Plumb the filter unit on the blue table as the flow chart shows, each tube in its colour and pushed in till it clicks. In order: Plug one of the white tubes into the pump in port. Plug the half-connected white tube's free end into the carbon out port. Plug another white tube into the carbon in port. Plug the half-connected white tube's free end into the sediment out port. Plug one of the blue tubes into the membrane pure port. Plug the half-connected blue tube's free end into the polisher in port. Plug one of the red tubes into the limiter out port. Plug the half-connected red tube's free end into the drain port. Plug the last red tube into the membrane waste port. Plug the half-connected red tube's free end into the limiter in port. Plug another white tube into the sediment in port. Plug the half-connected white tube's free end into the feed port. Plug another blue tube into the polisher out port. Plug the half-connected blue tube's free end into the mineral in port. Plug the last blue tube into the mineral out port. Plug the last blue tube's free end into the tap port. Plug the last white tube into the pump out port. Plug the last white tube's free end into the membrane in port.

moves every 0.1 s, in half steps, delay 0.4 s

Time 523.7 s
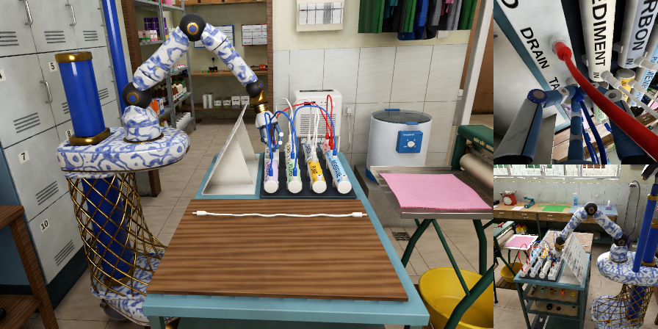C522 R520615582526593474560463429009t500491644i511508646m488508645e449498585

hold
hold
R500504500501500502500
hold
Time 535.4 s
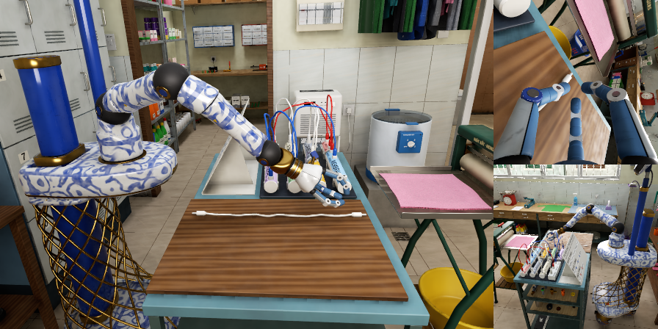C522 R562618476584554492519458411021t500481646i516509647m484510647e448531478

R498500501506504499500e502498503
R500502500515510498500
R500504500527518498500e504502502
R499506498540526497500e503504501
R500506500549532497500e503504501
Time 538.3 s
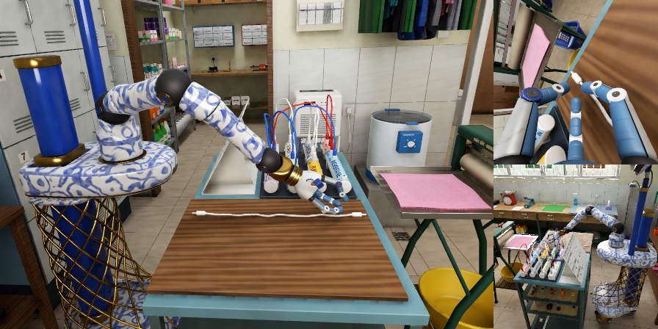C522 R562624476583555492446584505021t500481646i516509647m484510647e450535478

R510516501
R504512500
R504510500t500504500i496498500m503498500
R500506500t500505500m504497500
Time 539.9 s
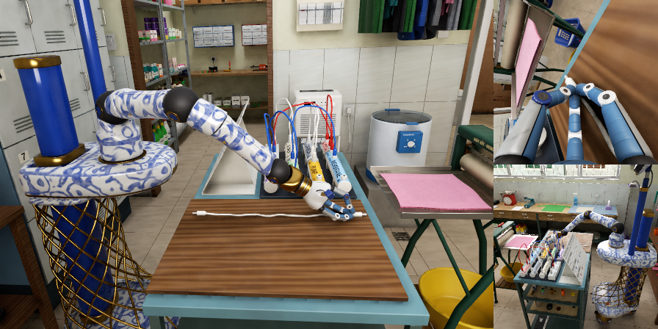C522 R569632476584555494446584504003t500491647i508503648m490503648e453547479

R498486501t500519489i472487479m527488480
R497470502497498502500t500518489i472487478m528488479
R492448502490492506500t500512493i477489484m522490485
R489434504480486514500t500508496i482492489m517493490
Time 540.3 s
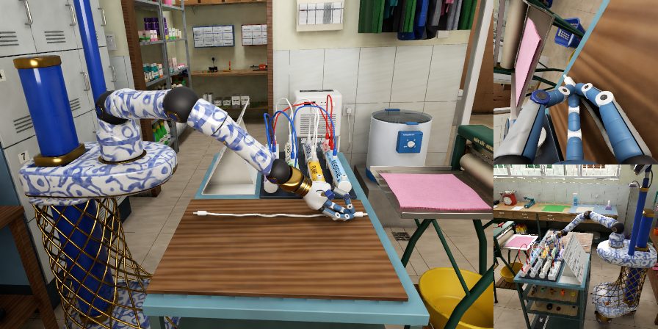C522 R569632476584555494446584504002t500491647i508502649m491502648e453547479

R482430506466478525500t500504498i487495493m512496494
R481434507452472533500t500503499i488496494m511497495
R477434509445468537500m511497494
R476430510443468538500t500505497i487494492m512496493
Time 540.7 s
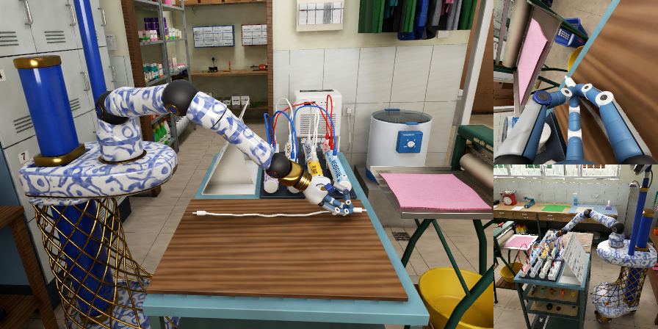C522 R568626476583556494444583500000t500494645i507502648m492501648e453540480

R470426513442470536500t500506497i485493491m514495492
R468426516442470536500t500507497i484493491m515494492
R466424517442470536500t500507496i483492490m516494491e489450599
R464424518441470534500t500508496i482492489m517493490e482456589
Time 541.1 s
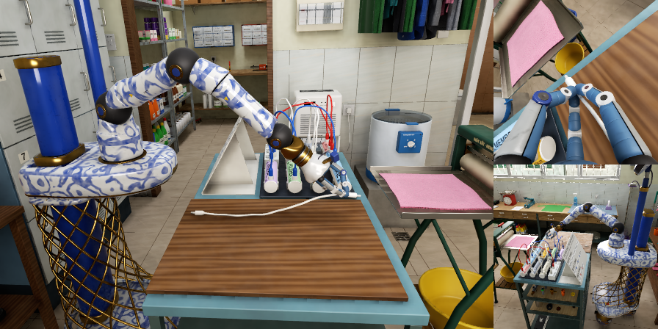C522 R563613477572569490432565465000t500493646i508502649m492502648e455521495

R465428523441468534500t500509495i481491488m518492489
R469434530443462533500t500509495i480490487m519492488
R475446536446458534500t500510494i479489486m520491487
R479458540452456533500
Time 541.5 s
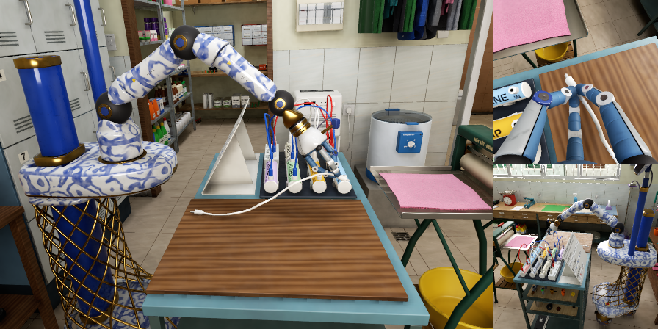C522 R556598480557578475433526430000t500494646i507503649m492502648e454508517

R486468548456450535500t500508496i482491489m517493490
R492476553460448535500t500503498i488494493m511496494
R499488558467448538500
R508500565472448544500t500505498i486494492m513496493
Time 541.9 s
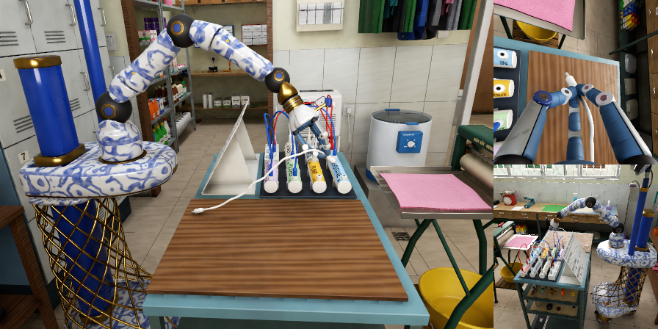C522 R549585485549577458454481413000t500494645i507503649m492502648e449500531

R517514569478450550500t500506497i485493491m514495492
R525528571482454552500t500507497i484493491m515495492
R526548568479462556500t500508496i483492489m517494491
R524566560476468554500i482491489m518493490
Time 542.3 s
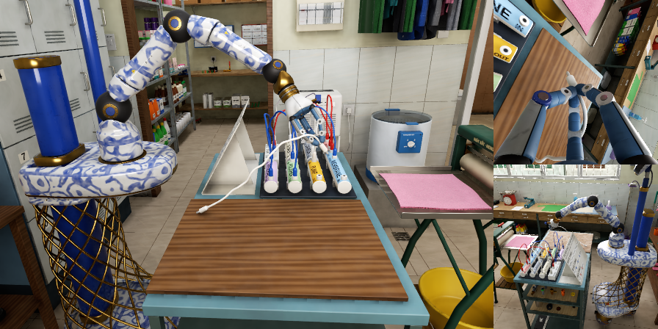C522 R547580496546576454497450414000t500493645i508502649m491501648e446497536

R517580548479478543500t500509495i481490488m519493489
R508578530484488528500t500510495i480490487m519492488
R504558514t500511494i479489486m520492487
R501538506497498502500i478489485m521491486
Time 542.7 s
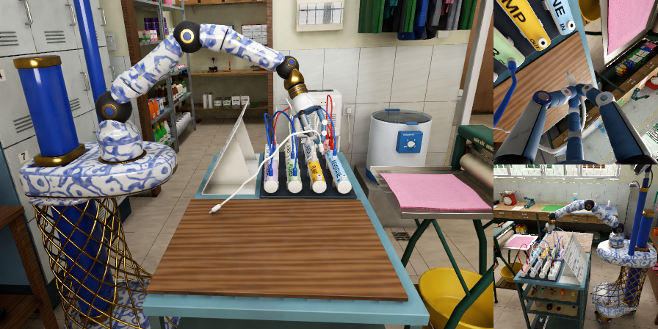C522 R551585510530584455544445428000t500494646i507503649m491501648e455508536

R501516502t500512493i477488484m522490485
Ri476488482m523490484
R500500500500500500500t500513492i475487482m524490484
Rt500509495i480490487m519492488
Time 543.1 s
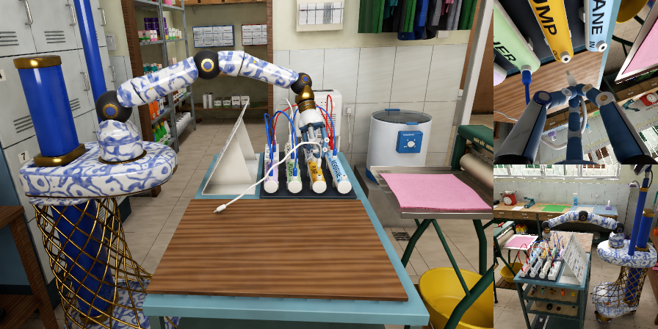C522 R553600517516584448563450440000t500494645i507503649m492501648e465528541

Rm520492488
Rt500506497i484492490m516494491
R500502507497500495500t500507496i482491489m517494490
R501508522489500485500t500508495i481491488m518493489
